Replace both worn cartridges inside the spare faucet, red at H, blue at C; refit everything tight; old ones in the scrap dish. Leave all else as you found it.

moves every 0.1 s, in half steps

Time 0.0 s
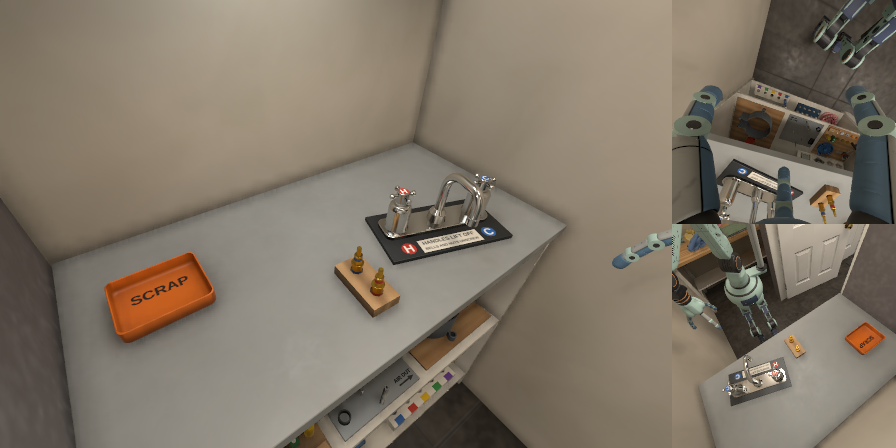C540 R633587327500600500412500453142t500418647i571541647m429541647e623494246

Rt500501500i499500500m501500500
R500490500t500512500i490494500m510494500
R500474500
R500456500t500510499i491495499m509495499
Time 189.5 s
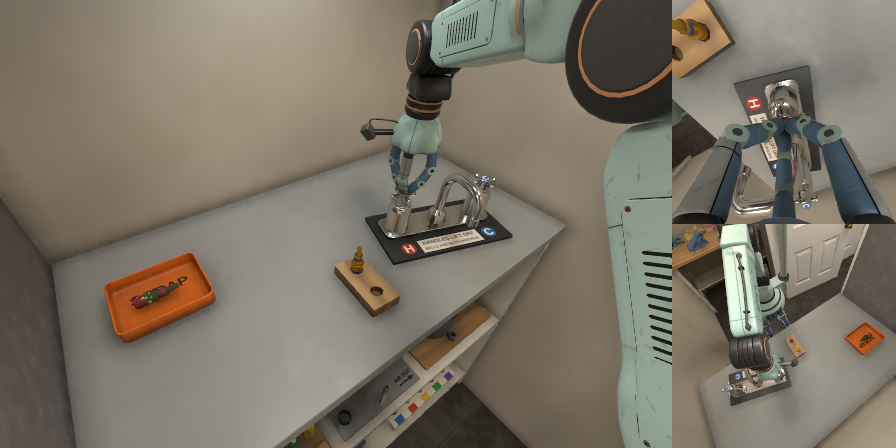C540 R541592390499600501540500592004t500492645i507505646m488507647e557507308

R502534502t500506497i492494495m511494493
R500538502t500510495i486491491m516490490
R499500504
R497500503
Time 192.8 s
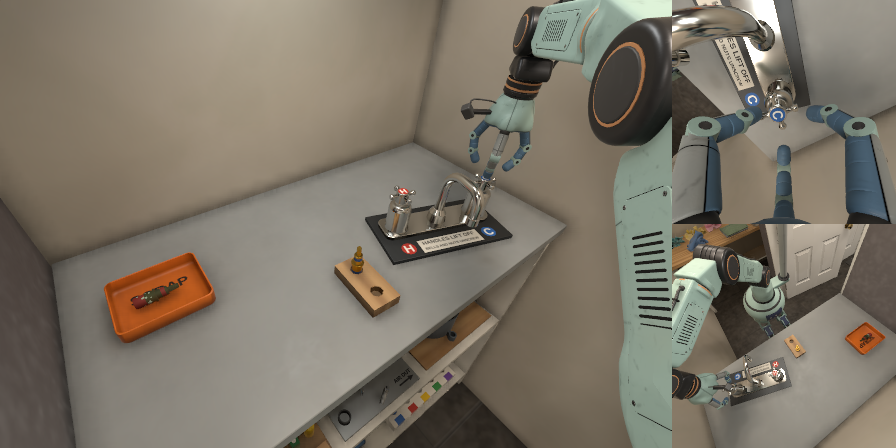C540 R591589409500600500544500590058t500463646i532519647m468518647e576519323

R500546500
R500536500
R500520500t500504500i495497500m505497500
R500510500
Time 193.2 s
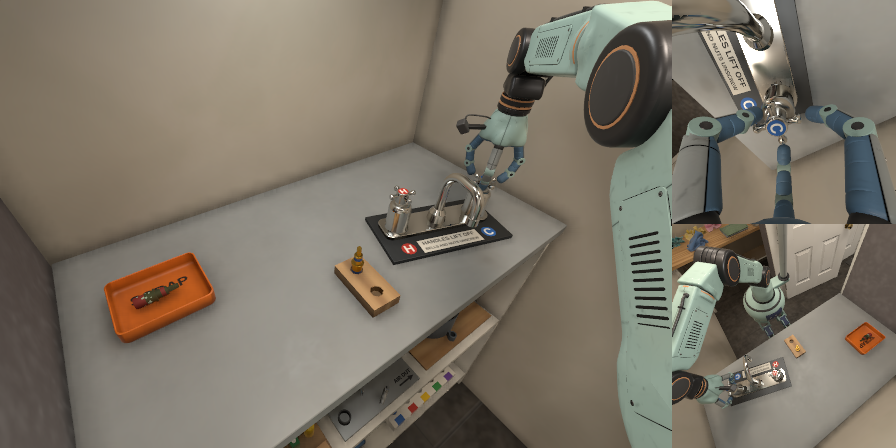C540 R590596409500600500544500590053t500465646i530517647m470517647e576520324

Rt500504501i495497500
R500502500t500504501i495497500m505497500
Rt500505500i495497500m505497500
Rt500506500i495497500
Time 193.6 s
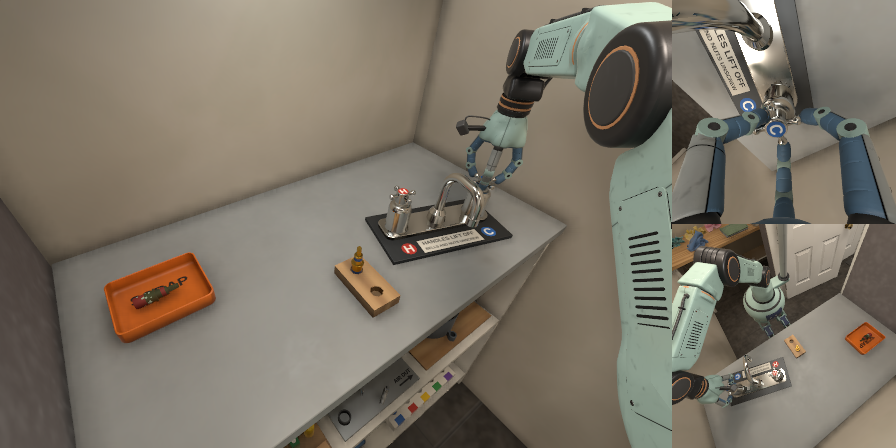C540 R591596409500600500544500590043t500470647i526515647m474515647e576520324

Rt500506500i499500500m500500499
Rt500504499i494497498m506497498
Rt500508496i487493494m512493495
Rt500513494i482489491m519489492
Ri482489491
Rt500513495i483489492
hold
R500496500
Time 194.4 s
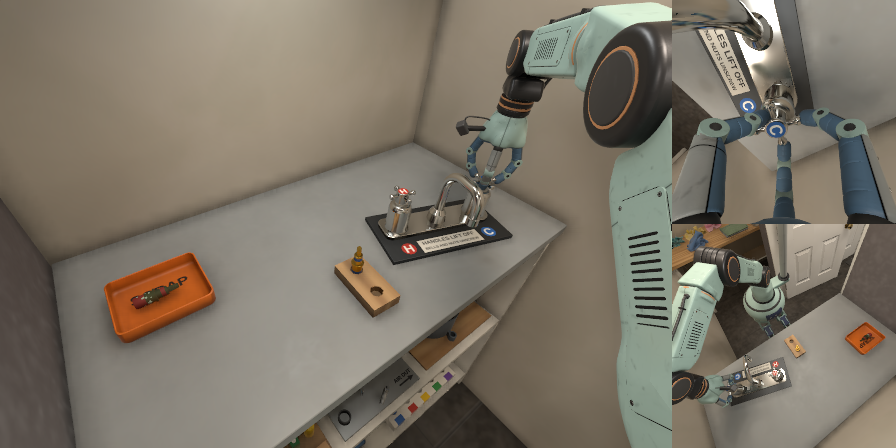C540 R591596409500600500544500590040t500472646i524514646m476514646e576520324

R500486500
R500474500
R500464500
R498460498
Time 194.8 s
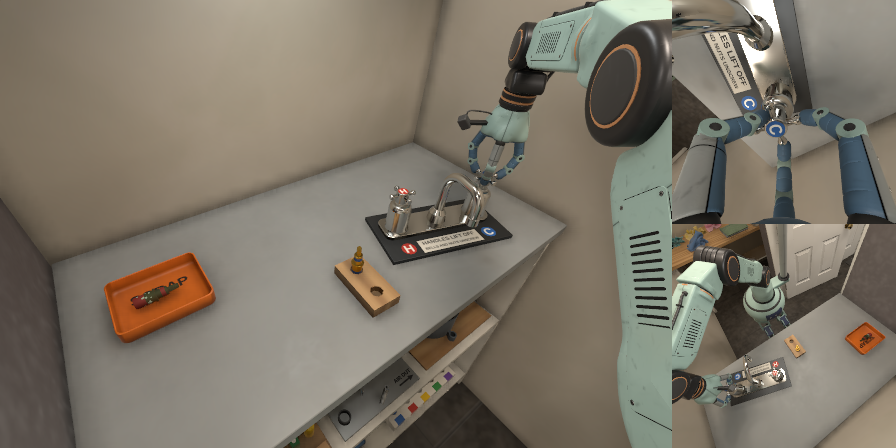C540 R591592409500600500544500590040t500472647i524514646m476514646e576519324

R495452493
R491446484
R477438462
R462436439
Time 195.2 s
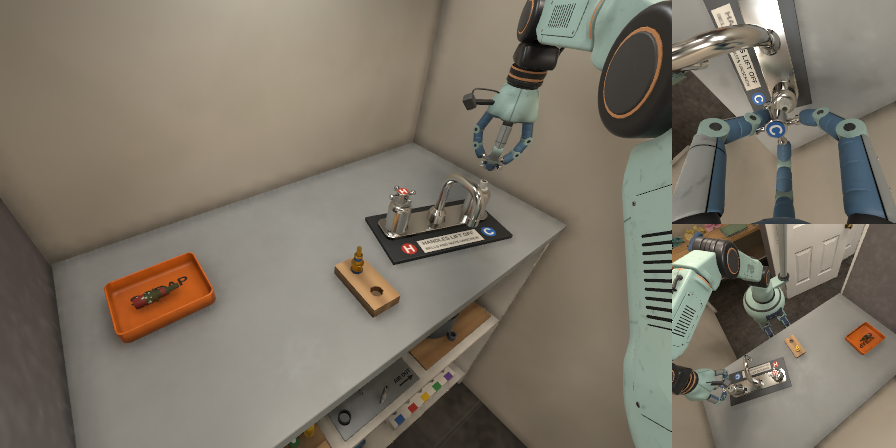C540 R588581405500600500544500590040t500472647i524514646m476514646e574514319

R449448422
R443464414
R442480410
R440494407
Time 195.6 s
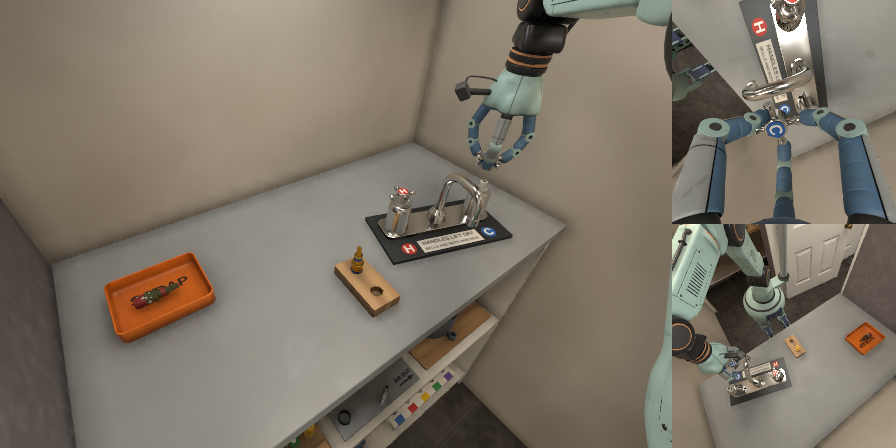C540 R576572387500600501544499590040t500472647i524514646m476514646e567501300

R440510407
R442522410
R444538417
R449554424
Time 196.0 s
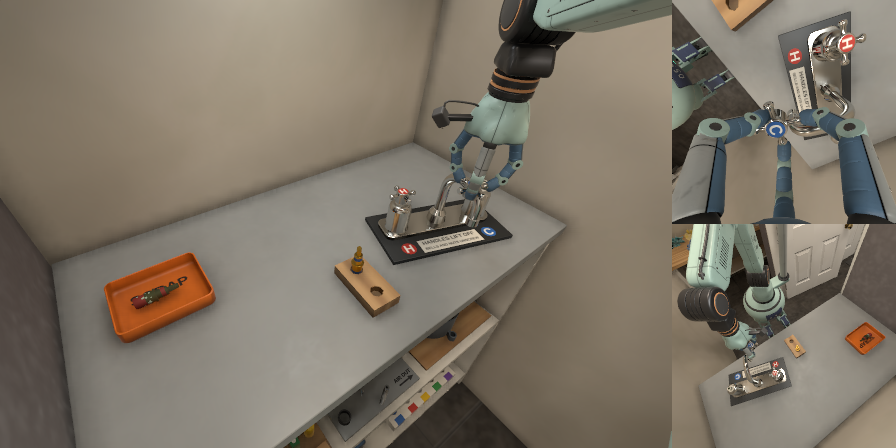C540 R564577368500600501544499590040t500472647i524514646m476514646e563493282

R455570431i483491493m516489493
R462582441
R471594455
R480600469
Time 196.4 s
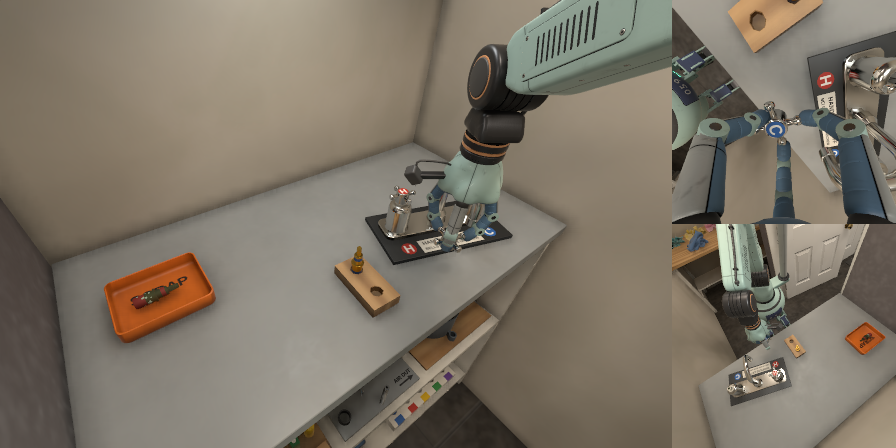C540 R555595354500600501544499590040t500472647i524514646m475514646e562492277

R488600481
R492592490500502500500
R497568495
R500542500
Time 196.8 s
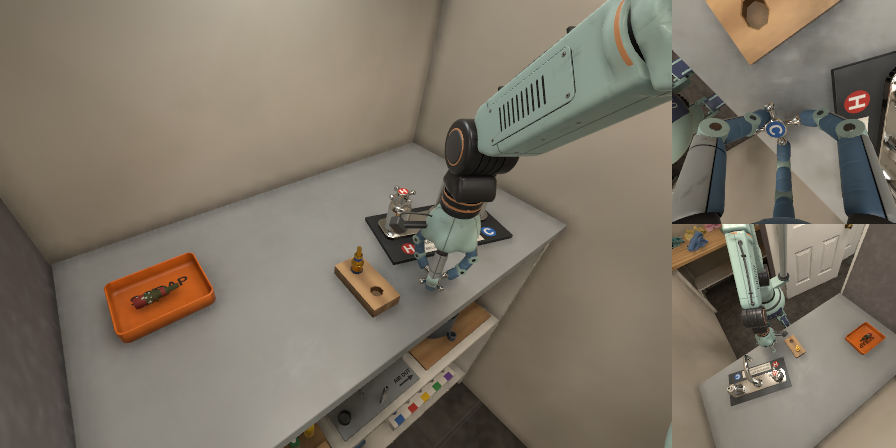C540 R553614352500600500545500589040t500472647i524514646m475514646e560495285

R500526500
R500518500
R500510500
hold
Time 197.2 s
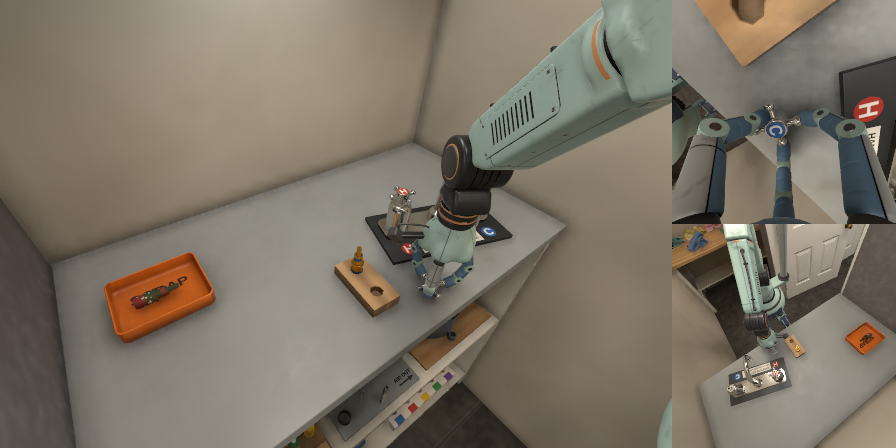C540 R553618352500600500545500589040t500472646i524514646m475514646e560496288

hold
R500500500
Ri484489493m517490493
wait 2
R500500500
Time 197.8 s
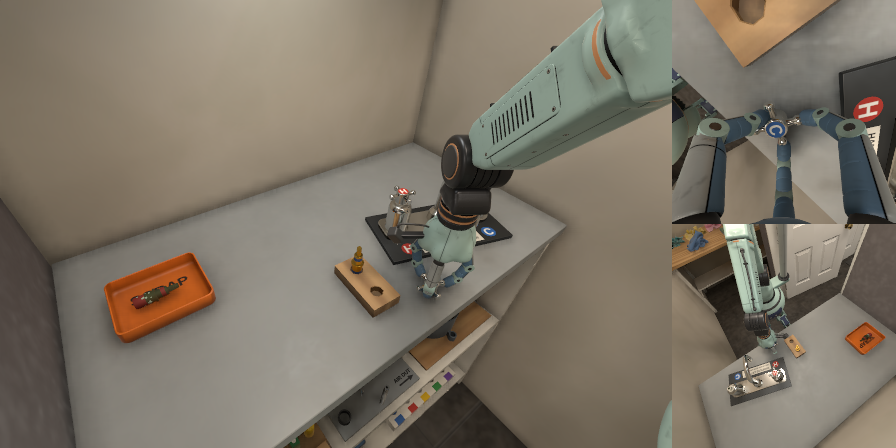C540 R553618352500600500545500589040t500472646i524514646m476514646e560496288

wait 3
Ri484490493m516491493
Rt500506498i492495497m508495497
R502502500500498500500t500499500i500500501m499500500
Rt500498500i502501500m498501500
R500498500500500500500t500496500i504502500m496502500
R500480500t500494500i506503499m495503500
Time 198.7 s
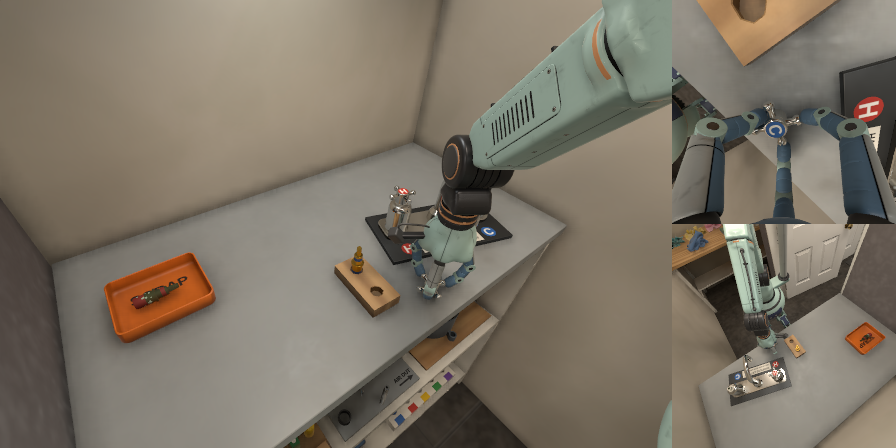C540 R553618352500600500544500590045t500469647i526515647m473515647e560496288

R500460500500502500500t500500499i496498500m504498500
R502440500500510500500t500501500i496498500m504498500
R503424505500522500500t500501500i496498500m504498500
R509410514500538500500t500506499i494497498m506497498
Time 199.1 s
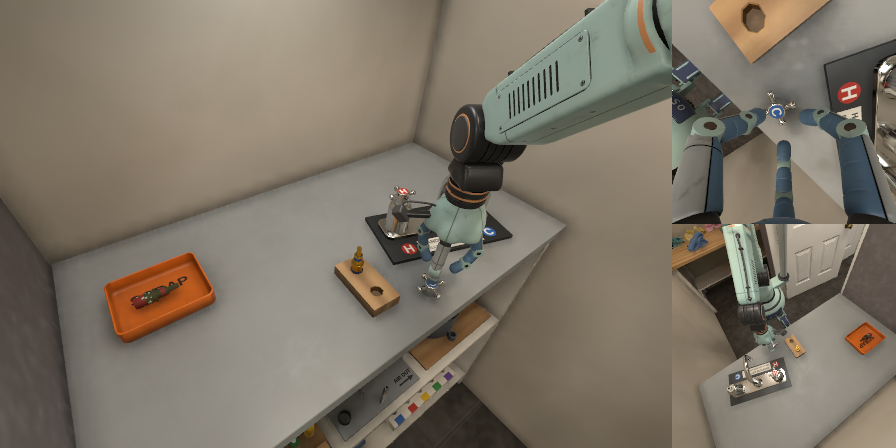C540 R554608352500600501549499587044t500468646i525514647m475514647e561493281

R515404524498554500500t500504500i496498500m504498500
R527406538498574500500t500504500i496498500m504498500
R535414555500590500500t500503501
R543428566500596500500t500504500
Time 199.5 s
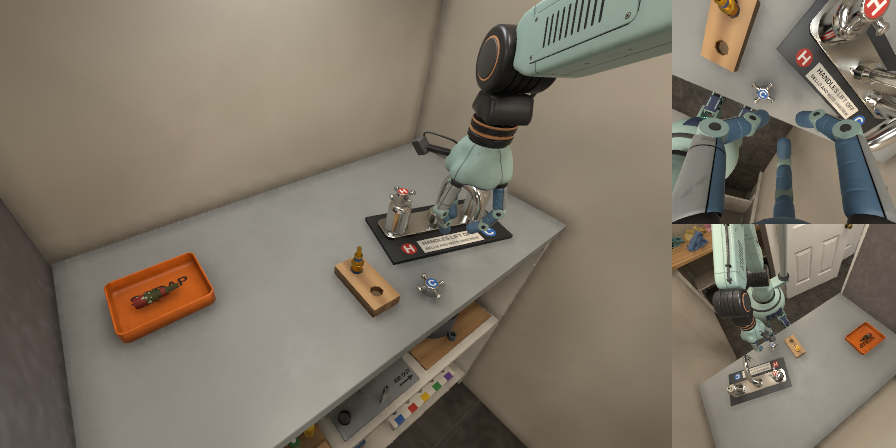C540 R558587359500600500583500555034t500472646i521512646m479512646e563492278

R548440574500600500500t500502500m500499500
R554454583500602500500t500505498i493496497m507496497
R557466588500602500500t500501500i500499500m500500501
R558480590498602500500t500505499i495497498m505497498
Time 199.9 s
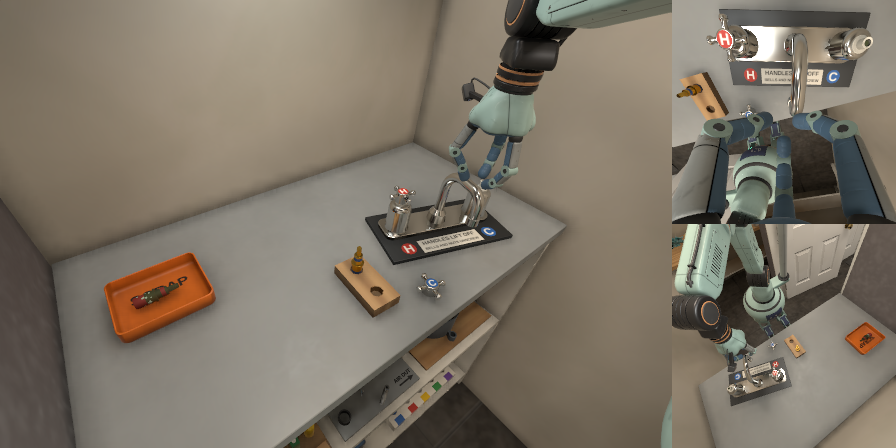C540 R570574377500600500597500474025t500477646i517510645m483510645e565497292

R560492593500602498500t500508497i491495496m509495496
R560506593500596498500t500500501i503502502m498501501
R557518588500590500500i506503503
R552538581500576500500t500495502m493504503
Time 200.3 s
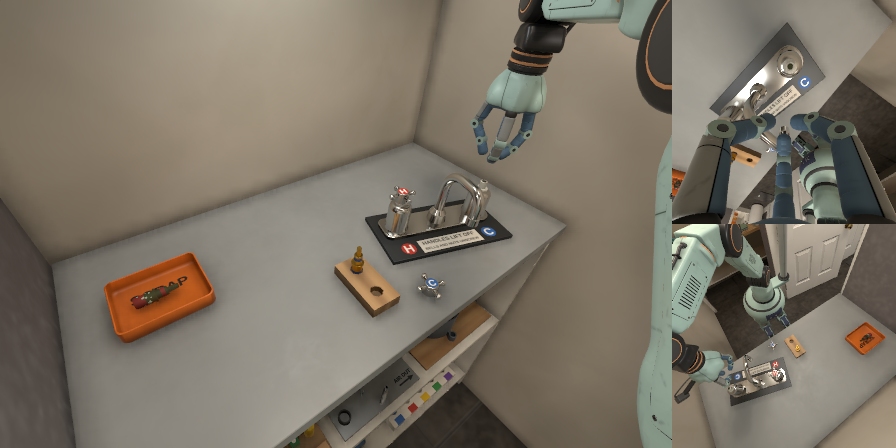C540 R583574397500600499554499416023t500479646i517510646m484509646e571508312

R545550567502558498500i503502501
R526548540502540498500
R511538517502524498500
R503522505
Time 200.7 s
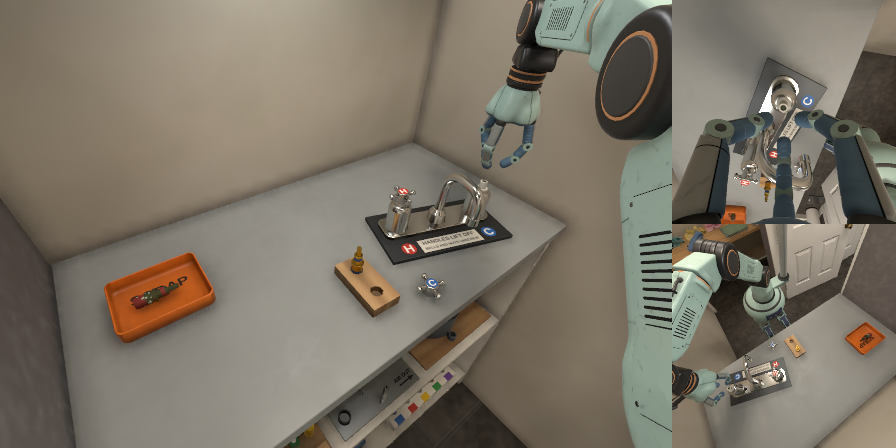C540 R589584407500600499524499403029t500477646i520511647m481511646e575517321

R500512500500502500500
hold
R500502500
hold
hold
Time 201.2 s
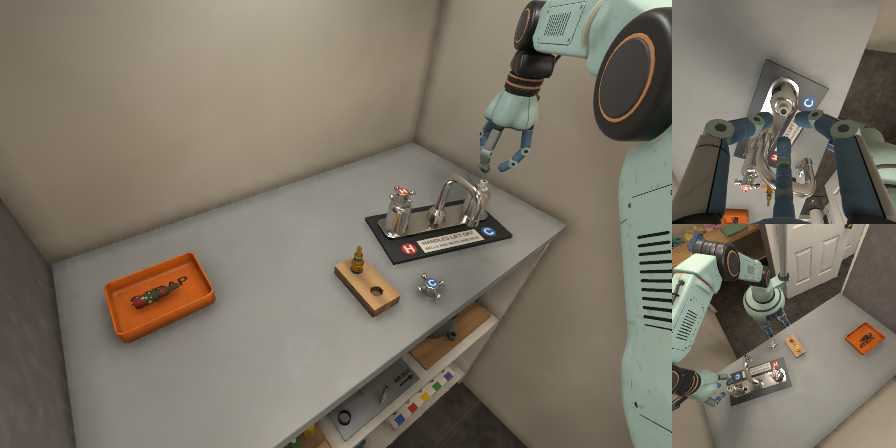C540 R590586407500600499523499403029t500477646i520511647m481511646e575517322

R500518500
R500536500502500500500
R500546500
R498544500t500504500i495497500m504498500
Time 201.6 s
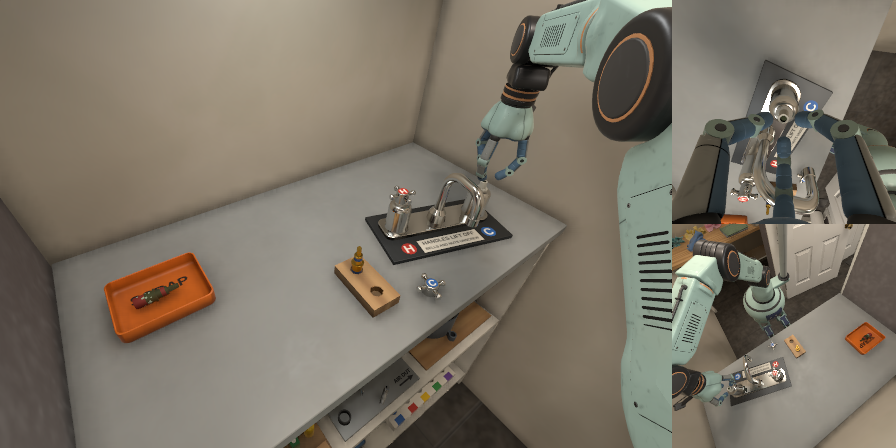C540 R590592407500600500523500403029t500477646i520511647m481511646e575517322

R498534500
R500520500t500504500i495497500m504498500
R500510500t500504500i495497500m504497500
Rt500504500i495497500m504497500
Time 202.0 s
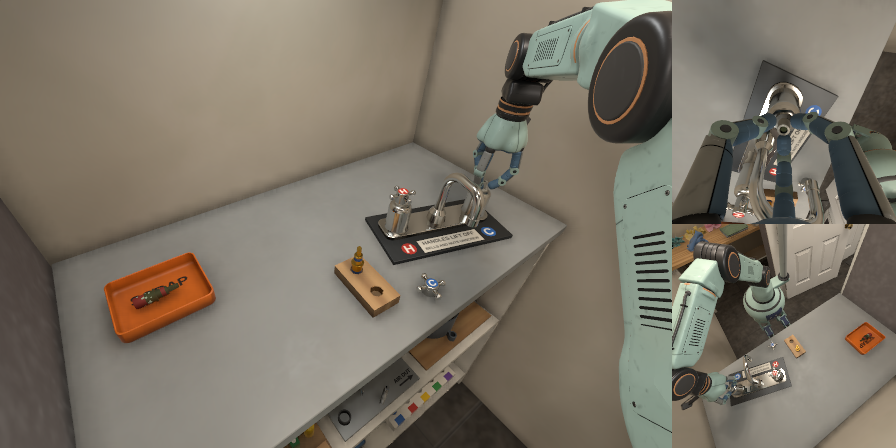C540 R589597407500600500523500403019t500482646i514508647m485509647e575518322

Rt500504500i495497499m504497500
Rt500504500i495497499m505498500
Rt500504500i499499499m505498500
Rt500503498i494496497m505498497
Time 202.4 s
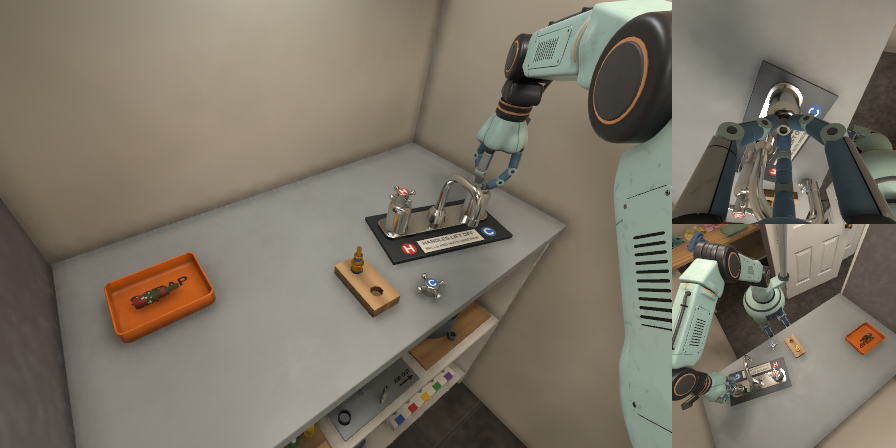C540 R589597407500600500523500403011t500486646i512507647m489506647e575518322

Rt500509495i486492492m513493492
Rt500511493i482490489m515491489
Rm514492491
Rt500510495i484490490
R500496502
R500484502
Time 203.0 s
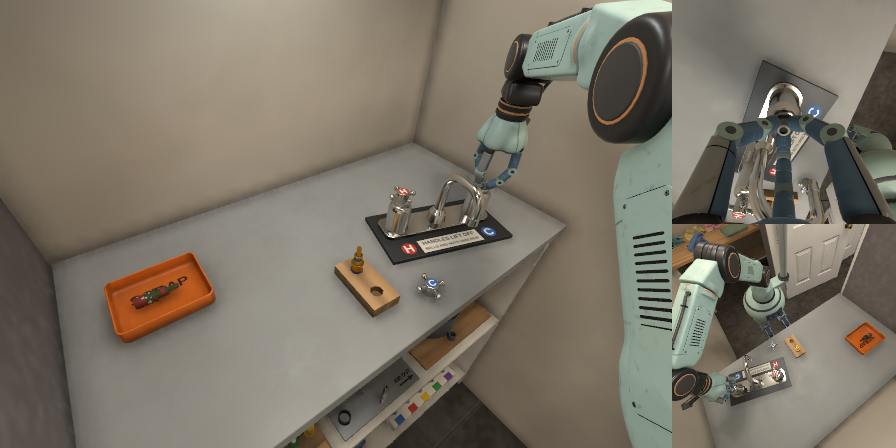C540 R589597407500600500523500403009t500487646i511507647m489506646e575518323

R500472500t500511494i484490489m516492490
R500460500t500512494i481489488m517490489
R498450500500498498500t500514492i479488485m519489487
R484442497500492500500t500515492i478487485m520489486
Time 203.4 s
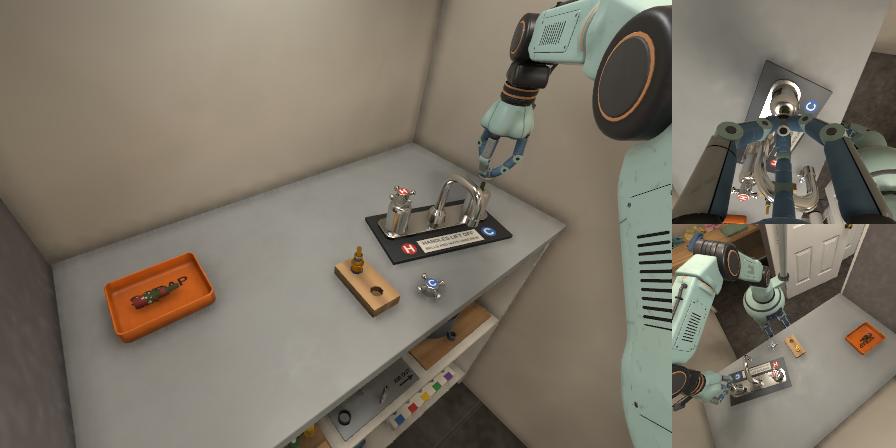C540 R589590407500600500524500403009t500487646i510506647m489506646e575517321

R467444491500486500500
R440456485500482500500
R413466477500482500500t500510495i485491490m514493492
R399478474498484500500
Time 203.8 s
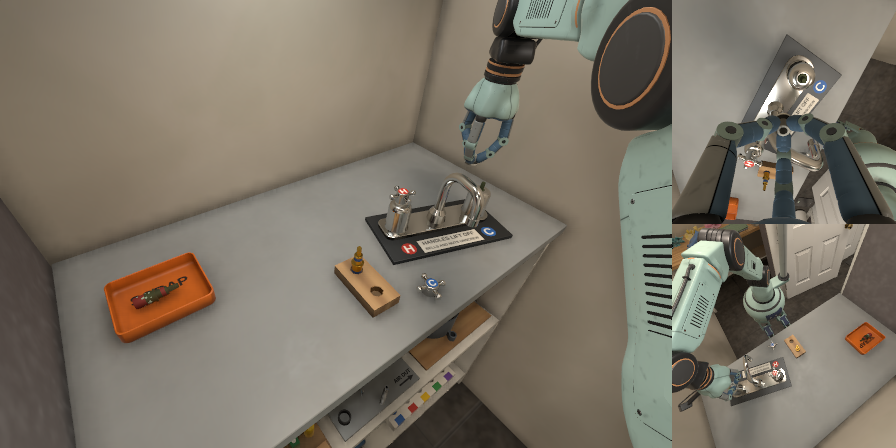C540 R574579403500600501537501407009t500487646i511506646m490506646e570513317

R395488474498484500500
R395500474500482502500i484492490m513492492
R395508474500482502500
R395516474500482500500
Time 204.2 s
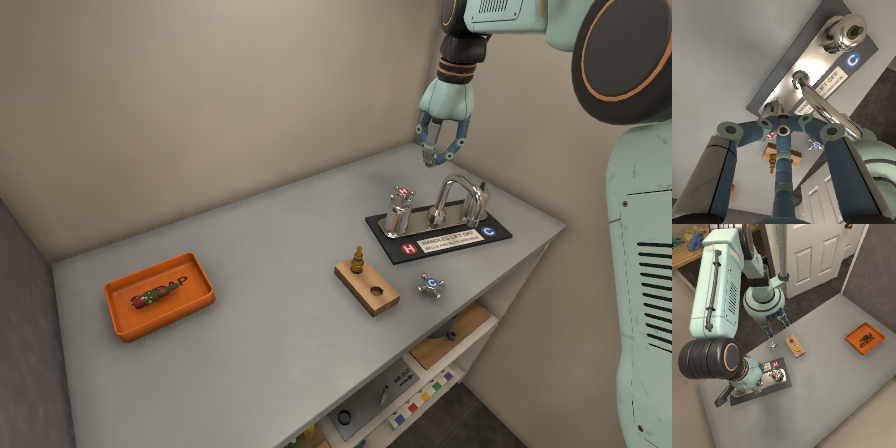C540 R551580397501600500549500413009t500487646i511506646m490506646e561509312

R397522476500484500500
R401528477500484502500
R401534477500482502500
R403542475500482502500
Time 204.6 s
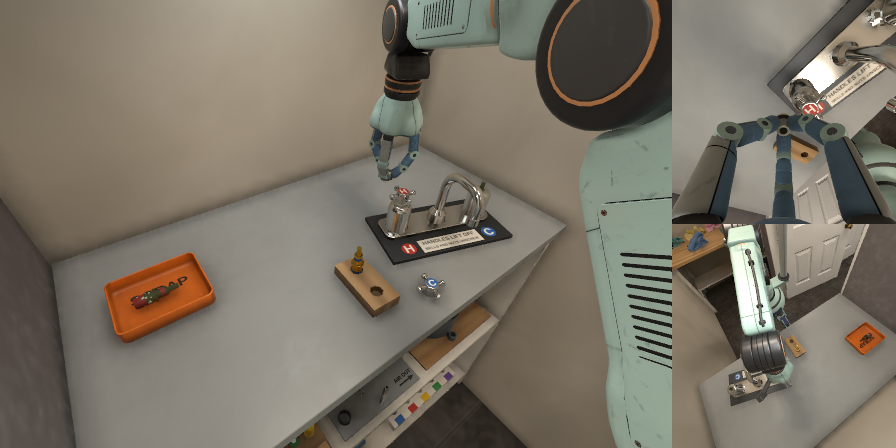C540 R529586392501600500560500420009t500487646i511506646m489506646e553509309

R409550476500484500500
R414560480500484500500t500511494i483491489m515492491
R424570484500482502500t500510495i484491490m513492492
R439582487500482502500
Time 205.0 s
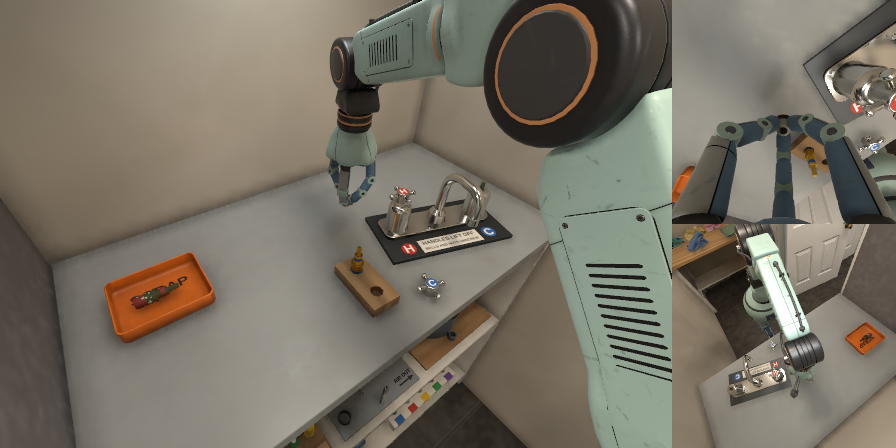C540 R511601388501600500570500428009t500486646i511506646m489506646e546513311

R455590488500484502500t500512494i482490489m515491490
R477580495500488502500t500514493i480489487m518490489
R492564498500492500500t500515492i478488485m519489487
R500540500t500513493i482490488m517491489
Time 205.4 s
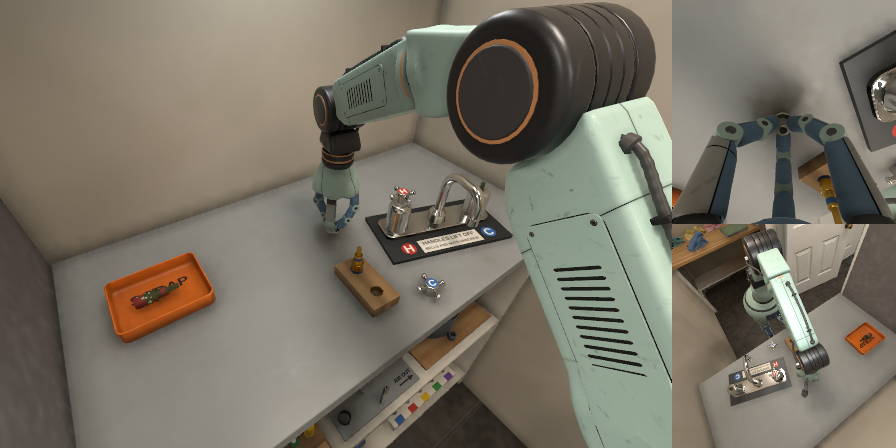C540 R507617387501600500575499434008t500486646i510506646m489505646e541518315

R500524500t500510495i485491491m514493492
Ri486491491
R500504500t500509496i489493493m511494494
Rt500503499i496497498m504498498
Rt500499500i501501500m499500500
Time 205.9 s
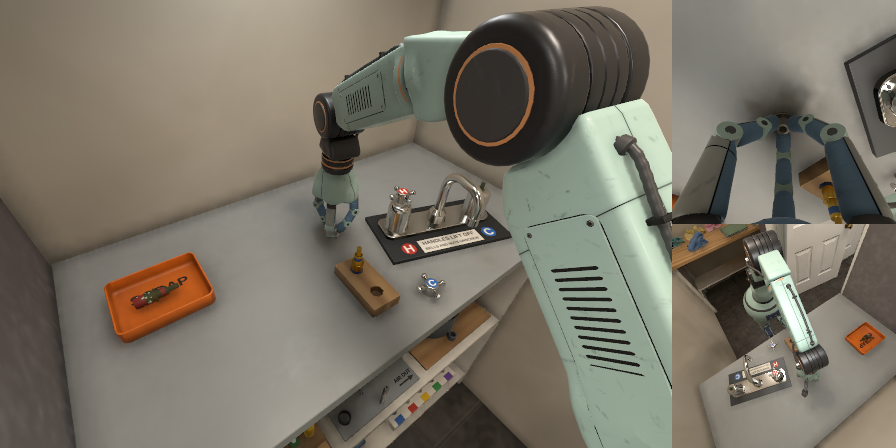C540 R507618387500600500575500434010t500486646i510506646m489506646e541519315

Rt500497500i502501500m497501500
Rt500495500i504502500m496502500
hold
Rt500499500i504502500m497502500
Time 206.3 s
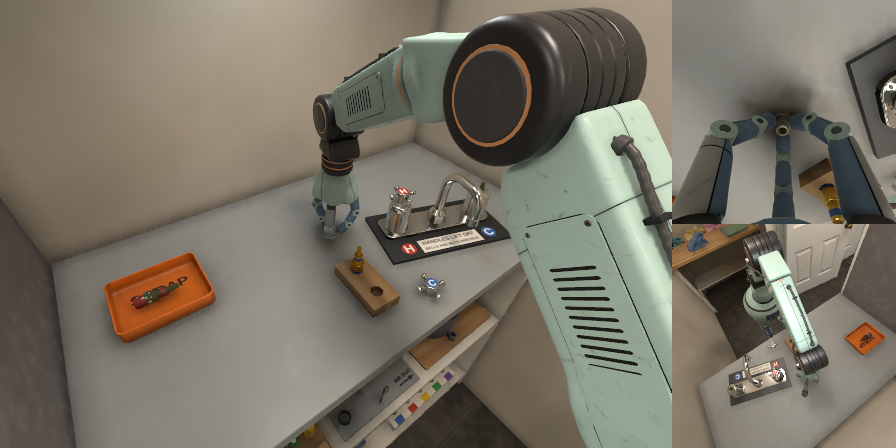C540 R507619387500600500575500434019t500481646i514508646m485508646e541519315

R502496500t500499500i503502500m498502500
R500478500i503501500
R500456500t500494500i507503500m494504500
R506432501502506500500t500482500i516509500m484510500
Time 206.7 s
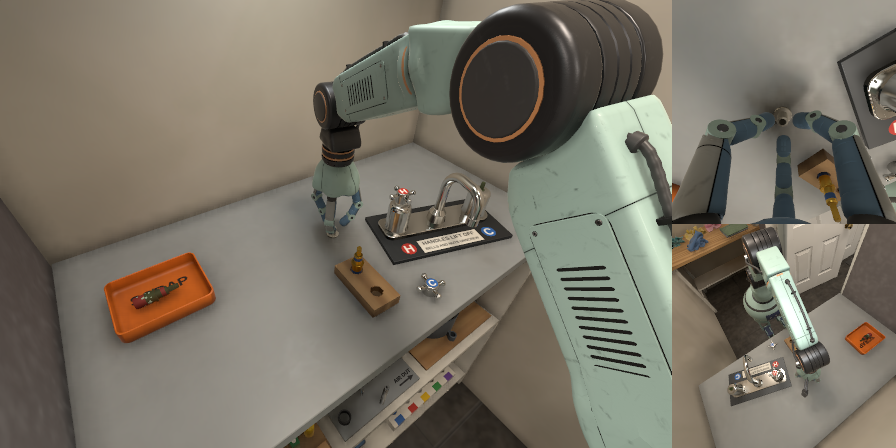C540 R507612387500600500575500434028t500477646i519511646m481510646e541518314

R516414503500514500500t500481501i517510501m483510501
R531408507500516500500t500487500
R547412510500516500500i506504500
R564418516500518500500
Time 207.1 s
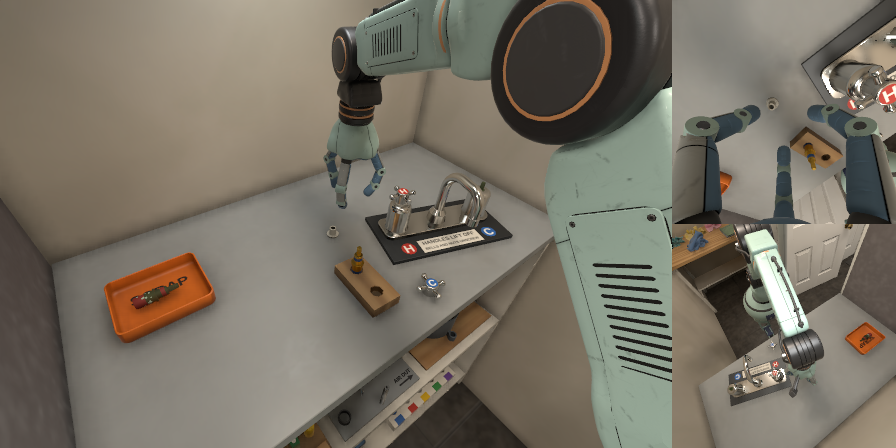C540 R515592388500600501566501425062t500461646i534520647m466519647e546512310

R578428519498518500500
R588440521498518500500
R593452524500516500500
R597464525500516500500
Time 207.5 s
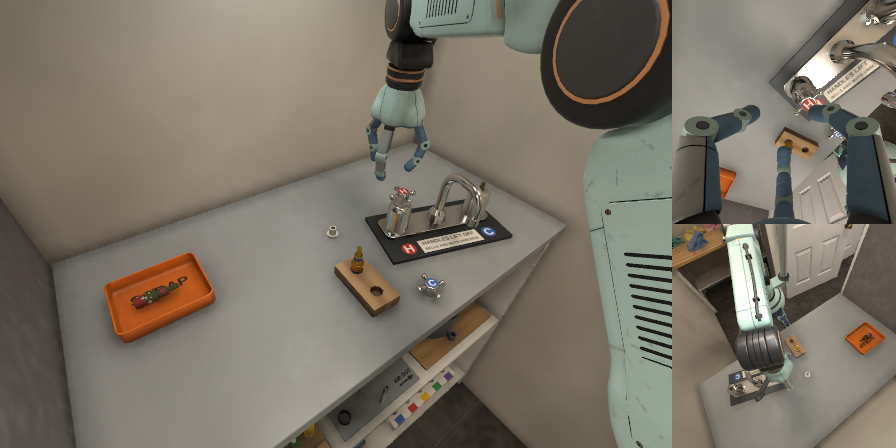C540 R534580393499600500556501417062t500461646i534520647m466519647e554509309

R601472526500518498500
R603480526500518498500
R605486524500516500500
R605492526498516500500
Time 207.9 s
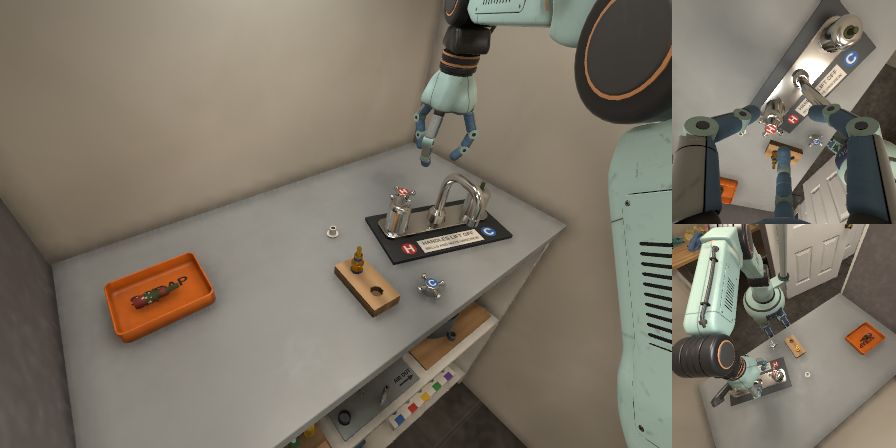C540 R557576399499600500544501410062t500461646i534520647m466519647e562509311

R605498526498518498500
R603508526500518498500
R603516524500518498500
R597528525500518498500
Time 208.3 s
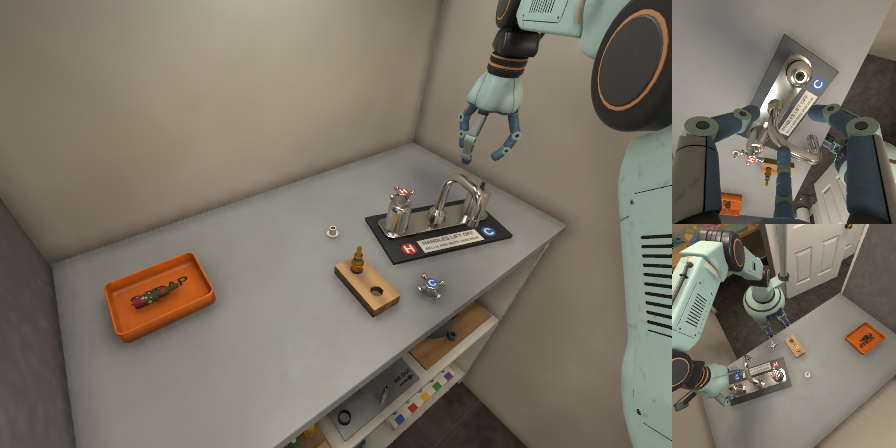C540 R580578404500600500532500405062t500461646i534520647m466519647e570513317

R581536521500516500500
R552536513500512500500
R523530505502508498500
R506520501502506498500
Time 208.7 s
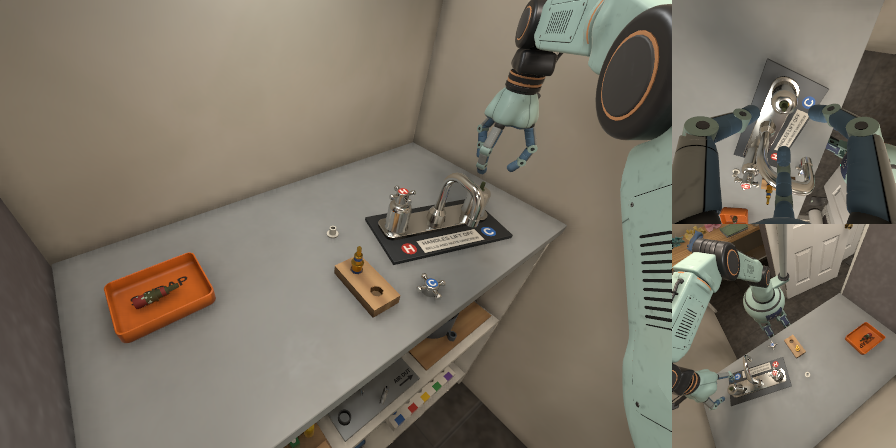C540 R589585407500600500524500403062t500461646i534520647m466519647e575517321

R500510500
R500506502
hold
hold
hold
